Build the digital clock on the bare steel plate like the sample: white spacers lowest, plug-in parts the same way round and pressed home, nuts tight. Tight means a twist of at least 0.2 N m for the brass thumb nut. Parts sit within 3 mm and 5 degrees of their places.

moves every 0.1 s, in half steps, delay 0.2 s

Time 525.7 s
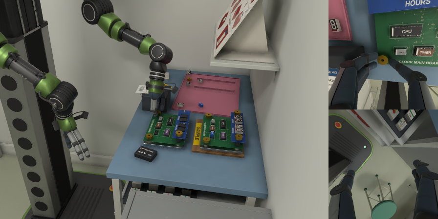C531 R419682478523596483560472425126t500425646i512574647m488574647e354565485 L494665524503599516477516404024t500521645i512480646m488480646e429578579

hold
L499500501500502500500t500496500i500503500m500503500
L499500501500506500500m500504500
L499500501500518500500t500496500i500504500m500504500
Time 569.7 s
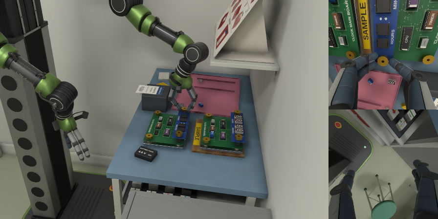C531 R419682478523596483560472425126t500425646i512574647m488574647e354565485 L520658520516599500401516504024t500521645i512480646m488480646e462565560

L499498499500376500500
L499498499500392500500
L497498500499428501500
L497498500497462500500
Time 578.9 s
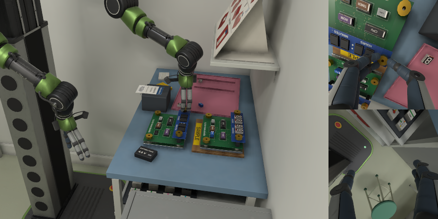C531 R419682478523596483560472425126t500425646i512574647m488574647e354565485 L521658521496599484521516596014t500517644i512486646m488486645e456567559

L503498497501636499500
L500498497499636499500i500506498m500505499
L500498497499636499500
L499498496499638499500
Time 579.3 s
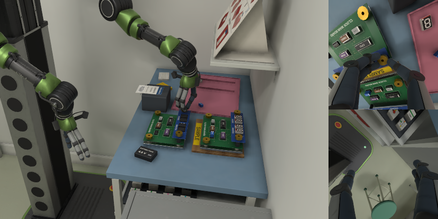C531 R419682478523596483560472425126t500425646i512574647m488574647e354565485 L522658520487599491578516560014t500517644i512486646m488486645e450571563

L499500496499634499500
L497500497499624499500t500493498i500504498m500502499
L497500497499604499500t500496499i500501499m500499500
L497500500500570497500
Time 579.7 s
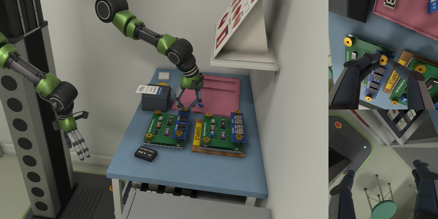C531 R419682478523596483560472425126t500425646i512574647m488574647e354565485 L522658520484599503598517487012t500516644i512487645m488487645e446573567

hold
Lt500497499i500502500m500501500
hold
hold
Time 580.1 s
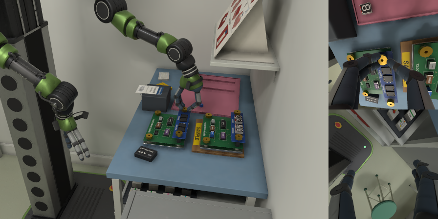C531 R419682478523596483560472425126t500425646i512574647m488574647e354565485 L522658520486599507589515458013t500516644i512486645m488486646e445574568

L499500501500502500500t500498500
L499500501499500501500t500499500i500501500
L499500501499484501500t500501500i500499500m500499500
L499502504499460501500t500502500i500497500m500497500
L497502506499424501500t500502500
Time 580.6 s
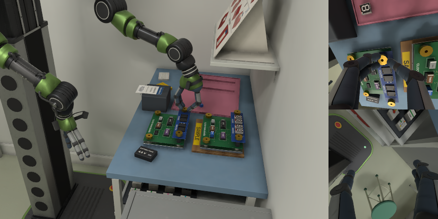C531 R419682478523596483560472425126t500425646i512574647m488574647e354565485 L522658520485599506591516462015t500518645i512486645m488486646e445574568

L497500506500392500500i500497500m500497500
L499498504500372500500
L500498506501364499500t500500499
L499498504500362497500t500499499
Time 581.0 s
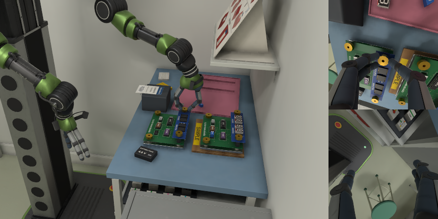C531 R419682478523596483560472425126t500425646i512574647m488574647e354565485 L521658520483599496596517520020t500520645i512483645m488483646e446573567

L499498504500362497500
L496498504501362499500
L497498503500362500500
L496498501501364501500
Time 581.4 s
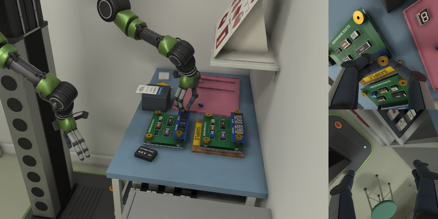C531 R419682478523596483560472425126t500425646i512574647m488574647e354565485 L521658521491599486560516578020t500520644i512483645m488482646e451570563

L496498501501364501500
L494498500501364501500
L493498501500362500500
L494498500500364500500
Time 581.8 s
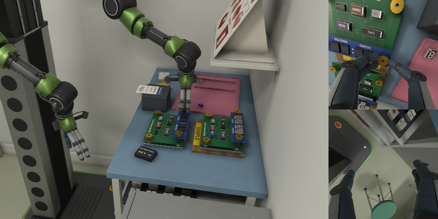C531 R419682478523596483560472425126t500425646i512574647m488574647e354565485 L521658521503599484486516598020t500520644i512483645m488482646e457566558

L494498500500364500500t500499500
L496498499501364501500
L497498497501362501500
L497498497500362500500
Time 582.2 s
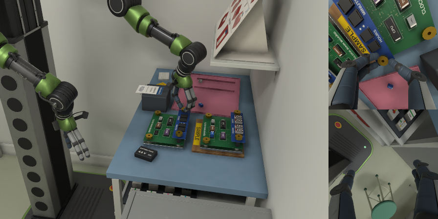C531 R419682478523596483560472425126t500425646i512574647m488574647e354565485 L520658520514599491420516558020t500520645i512483645m488482646e461564558

L497498497499362501500
L497498497499364501500
L500498497499366501500
L500500500500376500500
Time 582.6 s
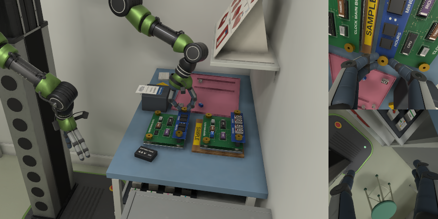C531 R419682478523596483560472425126t500425646i512574647m488574647e354565485 L521658519515599505405516473020t500520645i512483645m488482646e461566561

L500500500500394500500
L499498499499430499500
hold
hold
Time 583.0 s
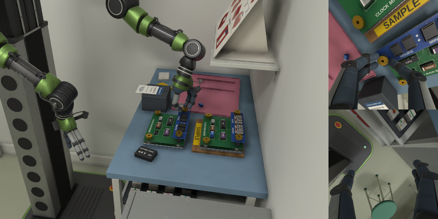C531 R419682478523596483560472425126t500425646i512574647m488574647e354565485 L521658519510599512435516426020t500520645i512483645m488482646e457568565

L497500503500498500500
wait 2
L499498501500502500500t500497501i500502501m500503501
L499498501500506500500
L499498501499520499500t500502501i500503501m500503501
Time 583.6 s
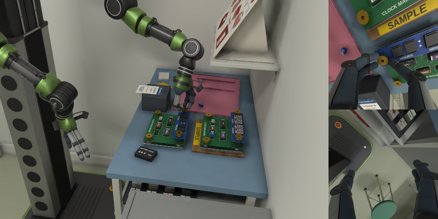C531 R419682478523596483560472425126t500425646i512574647m488574647e354565485 L520658519510599513437516424020t500519645i512483645m488482646e456569565

L497500503499538499500i500504500m500499500
L496500504499572499500t500495498i500502499m500502499
L496500504500604500500t500492497i500503498m500504498
L496500504500626500500t500493498
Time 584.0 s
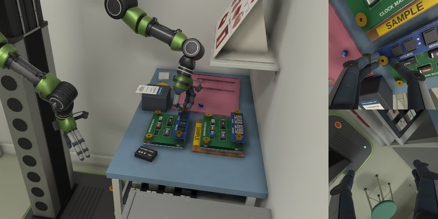C531 R419682478523596483560472425126t500425646i512574647m488574647e354565485 L521658520513599510423516438018t500520646i512484647m488484647e457568564

L497498506501636501500t500494499i500504499m500504499
L499498507501636501500t500493498i500504499
L500498506501638501500m500504499
L500498506500636500500t500492497i500505498m500505498
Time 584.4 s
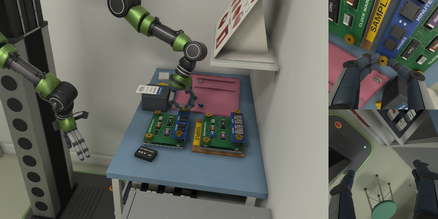C531 R419682478523596483560472425126t500425646i512574647m488574647e354565485 L520658520516599500401516498015t500517645i512485646m488486646e461565560

L501498504500638500500t500491497m500506498
L501498504500636500500t500490496i500506498m500507498
L503498503501638499500i500505499
L504498501501638499500
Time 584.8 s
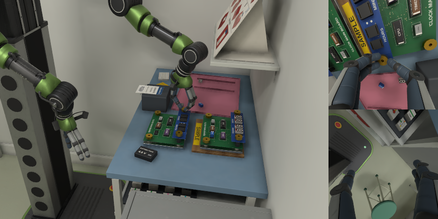C531 R419682478523596483560472425126t500425646i512574647m488574647e354565485 L520658521511599488430516570013t500517645i512487645m488486646e460565558

L504500501501638499500t500492497i500503499m500505498
L504500499501636499500t500494498i500502500m500503499
L504500499501636499500t500496499i500501500m500501499
L503500497501638499500
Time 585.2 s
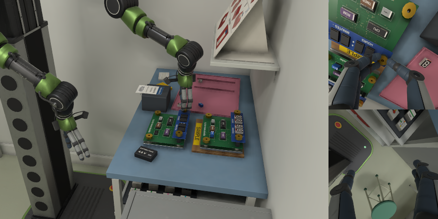C531 R419682478523596483560472425126t500425646i512574647m488574647e354565485 L521658521498599484511516598012t500516645i512487645m488487646e455568559

L503500497500638500500
L501500496500638500500
L499500496499636499500i500501500
L499500496499636499500
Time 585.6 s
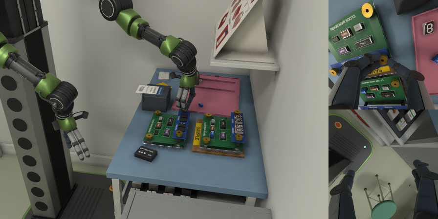C531 R419682478523596483560472425126t500425646i512574647m488574647e354565485 L522658521486599491578516560013t500517645i512487646m488487645e450571563

L499500496499634499500m500501500
L497500497499624499500
L497500497499606499500t500494498i500502499m500503500
L496500499499570499500
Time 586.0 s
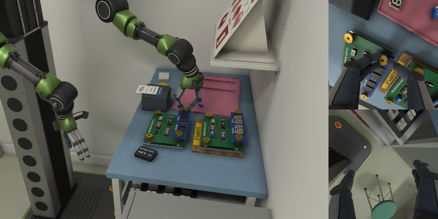C531 R419682478523596483560472425126t500425646i512574647m488574647e354565485 L522658520484599503598517487013t500517645i512486646m488486645e446573567

L497500500499536499500
Li500503499m500504499
Lt500494498
Lt500493498i500504499m500505498
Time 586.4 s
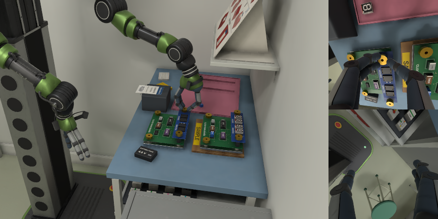C531 R419682478523596483560472425126t500425646i512574647m488574647e354565485 L522658520486599507589516458012t500516645i512486646m488487646e445574568

hold
Lt500496499i500502499m500503499
L497502503500502500500t500501500i500500499m500501500
L497502503500492500500t500502500i500498500m500498500
L497502503500474500500t500503500i500497500m500497500
L497500503500442500500t500503500i500496501m500496500
L499500504500406500500
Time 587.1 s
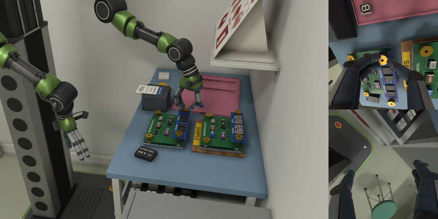C531 R419682478523596483560472425126t500425646i512574647m488574647e354565485 L522658520486599506590516460014t500518645i512486645m488486646e445574568

L500498506500380500500i500498500m500498500
L500498506500368500500
L499498504501364499500t500500499
L497498503501362499500
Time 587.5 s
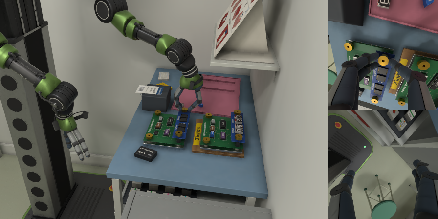C531 R419682478523596483560472425126t500425646i512574647m488574647e354565485 L521658520483599498598517511021t500521645i512482646m488483646e447573566

L497498503501362499500
L497498503501362499500
L496498504501364499500t500499500
L497498503501364499500i500499500m500498500
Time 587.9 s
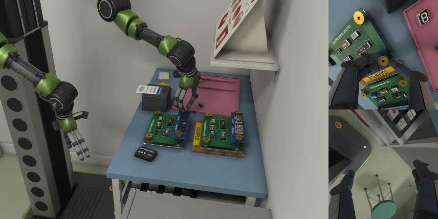C531 R419682478523596483560472425126t500425646i512574647m488574647e354565485 L521658521490599487560516578022t500521644i512482646m488482646e452570562

L494498503500364500500t500500501i500498501
L496498501500362500500m500498501
L494498500500362500500
L496498499501362501500
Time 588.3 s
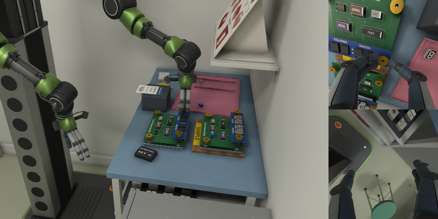C531 R419682478523596483560472425126t500425646i512574647m488574647e354565485 L521658521503599484486516598023t500521645i512481646m488481646e458566558

L494498500500364503500t500501500
L496498499499364501500
L496498499500364500500
L496498499500364500500
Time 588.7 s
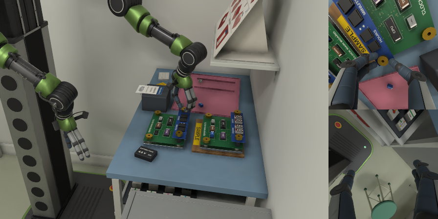C531 R419682478523596483560472425126t500425646i512574647m488574647e354565485 L521658520514599492414516549024t500522645i512480647m488480647e462564558

L497498497500362500500
L499498496499362501500
L499500499499370501500
L500500500499384501500
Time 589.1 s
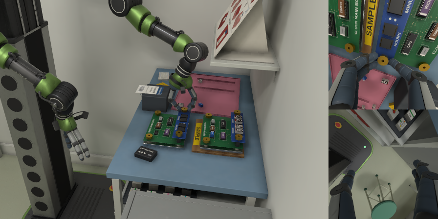C531 R419682478523596483560472425126t500425646i512574647m488574647e354565485 L520658520516599505405516473024t500522645i512480647m488480647e460566562

L500498500500412500500
L499498499499448499500
L497498500
hold
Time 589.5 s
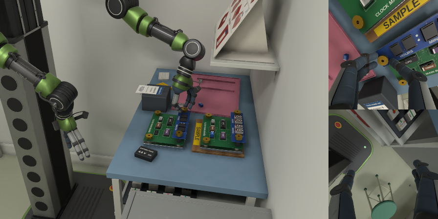C531 R419682478523596483560472425126t500425646i512574647m488574647e354565485 L521658519510599512433516428024t500522645i512480647m488480647e456569565

L499498501500500500500
hold
hold
Lt500496500i500504500m500505500
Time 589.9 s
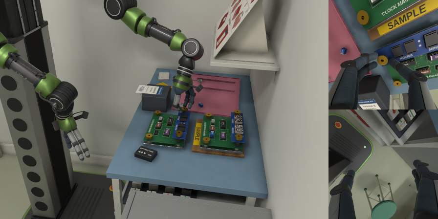C531 R419682478523596483560472425126t500425646i512574647m488574647e354565485 L520658519510599512437516424024t500522645i512480647m488480647e456569565

L499500501500506500500i500505500
L499498501499520499500t500496500i500505500m500506500
L497498503499540499500t500501500i500505500m500503500
L496500504499574499500t500498499i500501499m500502499
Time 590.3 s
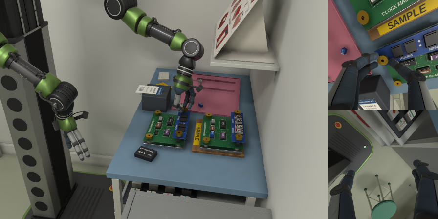C531 R419682478523596483560472425126t500425646i512574647m488574647e354565485 L520658519510599512435516425019t500519645i512483647m488483647e456569565

L496500504500604500500t500494498i500504498m500504498
L496500504500626500500t500489496i500506497m500506497
L497498506501634501500t500489497i500507498m500506498
L497498506501636501500
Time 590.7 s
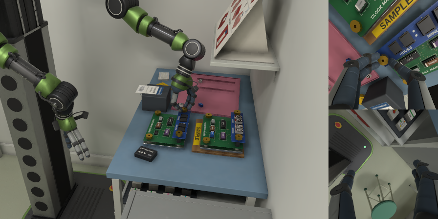C531 R419682478523596483560472425126t500425646i512574647m488574647e354565485 L520658520515599506410516460015t500518645i512485646m488486646e459567563

L500498506501638501500t500496499i500501500m500502500
L501500507500638500500t500497499m500501500
L503500506500638500500
L503500503501636499500
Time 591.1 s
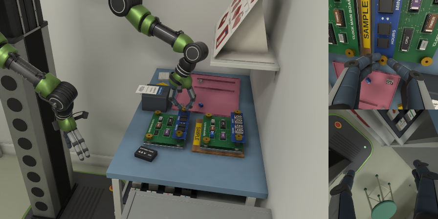C531 R419682478523596483560472425126t500425646i512574647m488574647e354565485 L520658520515599494408516537013t500517645i512487646m488487646e462564559

L503500503501636499500
L504500501501638499500
L504500501501638499500
L503500500501638499500
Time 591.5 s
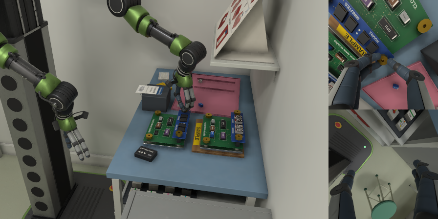C531 R419682478523596483560472425126t500425646i512574647m488574647e354565485 L521658521506599485462516591013t500517645i512487646m488487646e459566558

L504500499501638499500
L503500497501638499500
L503500497499638499500
L500500497499636499500
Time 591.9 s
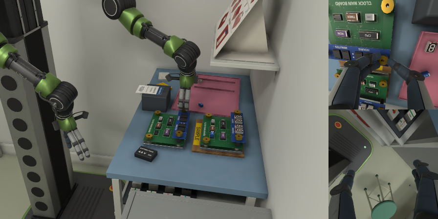C531 R419682478523596483560472425126t500425646i512574647m488574647e354565485 L521658521493599486540516590013t500517645i512487646m488487646e453569561

L500500497499636499500
L499500496499636499500t500495498
L499500496499636499500
L497500497499624499500
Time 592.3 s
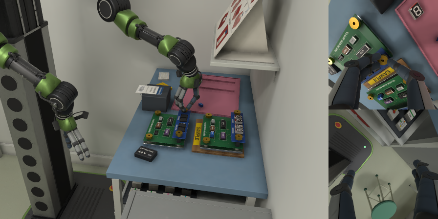C531 R419682478523596483560472425126t500425646i512574647m488574647e354565485 L522658520484599497595517525013t500517645i512487646m488487646e448572565

L497500497497606497500
L497500497497570497500
L497500500
Li500502500m500503499
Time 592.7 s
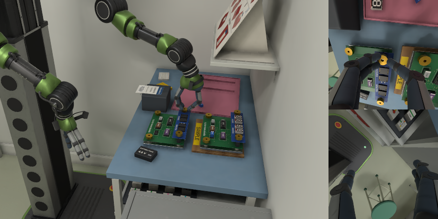C531 R419682478523596483560472425126t500425646i512574647m488574647e354565485 L522658520485599506593516467012t500516644i512487646m488486646e445574568

L497500503499502501500
hold
hold
hold
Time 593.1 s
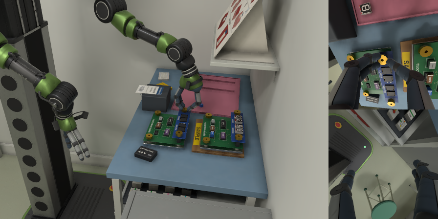C531 R419682478523596483560472425126t500425646i512574647m488574647e354565485 L522658520486599507589515458012t500516644i512487646m488486646e445574569

Lt500498500i500501500m500501500
L496500501500498500500t500499500i500499500m500499500
L497502503499482499500t500501500i500498500m500498500
L497504503499460496500t500503500i500497500m500497500
L496504504497428492500t500503500i500496500m500496500
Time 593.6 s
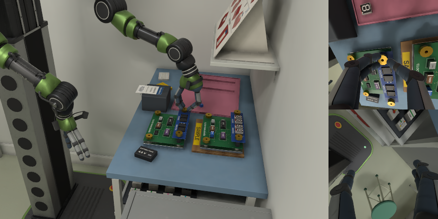C531 R419682478523596483560472425126t500425646i512574647m488574647e354565485 L522658520486599506591515462014t500517645i512486646m488486646e445574569

L496504504499402487500
L497504503499390484500t500501499
L497504503501390484500
L499502501501416487500
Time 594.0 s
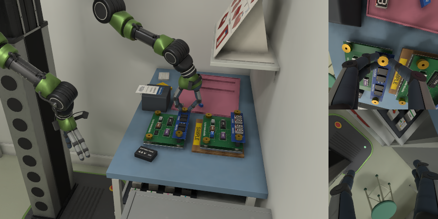C531 R419682478523596483560472425126t500425646i512574647m488574647e354565485 L521659520490599500599510507021t500520645i512483646m488482646e444574568

L500498500503450492500
hold
L500498500t500498500
hold
